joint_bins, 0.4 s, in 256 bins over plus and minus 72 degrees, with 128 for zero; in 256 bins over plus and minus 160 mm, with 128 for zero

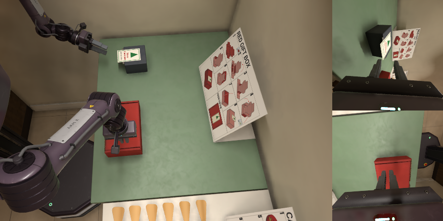R joints 102 18 -123 93 -60 10 75, 482 -75 161, 0 0 -100, -100 0 0, 9. L joints 62 84 -146 96 63 10 -15, 385 416 117, 89 -33 -32, 29 -13 95, 34. Torso joints 830. Base. Camera 615 -415 1055, 4 45 -89, 100 -9 0

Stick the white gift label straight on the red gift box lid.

128 128 128 128 128 128 128 22 102 108 137 106 157 110 145 79 128 128 128 128
